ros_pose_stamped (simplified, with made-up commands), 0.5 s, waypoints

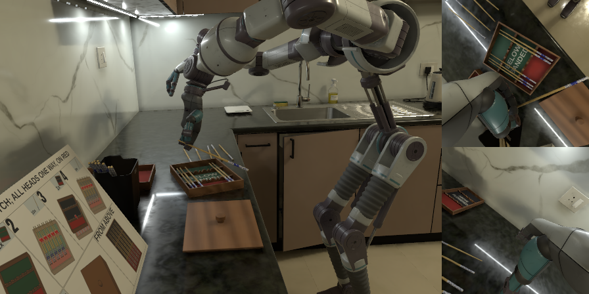R 676 -332 1067, 0 0 -100, 100 0 0, 119, tips 21 -14 152, 30 130 154, 6 130 154. L 737 248 977, 35 77 -53, -9 59 80, 0, tips 25 -51 132, 28 -68 135, 9 -55 80. Base. Camera 814 1361 1284, -16 -95 -28, -98 18 -4
right_pose: {position: {x: 0.6764, y: -0.3315, z: 1.0665}, orientation: {x: 0.707, y: 0.707, z: -0.001, w: 0.001}}
right_gripper: {position: 0.1190}
right_thumb: {thumb_x: 0.0213, thumb_y: -0.0136, thumb_z: 0.1519}
right_index: {index_x: 0.0299, index_y: 0.1297, index_z: 0.1536}
right_middle: {middle_x: 0.0057, middle_y: 0.1304, middle_z: 0.1545}
left_pose: {position: {x: 0.7375, y: 0.2480, z: 0.9773}, orientation: {x: 0.041, y: 0.874, z: 0.450, w: 0.179}}
left_gripper: {position: 0.0000}
left_thumb: {thumb_x: 0.0246, thumb_y: -0.0505, thumb_z: 0.1325}
left_index: {index_x: 0.0277, index_y: -0.0678, index_z: 0.1349}
left_middle: {middle_x: 0.0090, middle_y: -0.0554, middle_z: 0.0804}
base: {forward: 0.0000, left: 0.0000, turn_left: 0.000}

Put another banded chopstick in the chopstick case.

right_pose: {position: {x: 0.6767, y: -0.3312, z: 1.0672}, orientation: {x: 0.707, y: 0.707, z: 0.000, w: 0.000}}
right_index: {index_x: 0.0300, index_y: 0.1295, index_z: 0.1536}
right_middle: {middle_x: 0.0057, middle_y: 0.1302, middle_z: 0.1545}
left_pose: {position: {x: 0.7269, y: 0.1981, z: 0.9499}, orientation: {x: 0.203, y: 0.880, z: 0.416, w: 0.105}}
left_thumb: {thumb_x: 0.0242, thumb_y: -0.0520, thumb_z: 0.1319}
left_index: {index_x: 0.0283, index_y: -0.0660, index_z: 0.1340}
left_middle: {middle_x: 0.0090, middle_y: -0.0549, middle_z: 0.0811}
base: {forward: 0.0000, left: 0.0002, turn_left: 0.000}
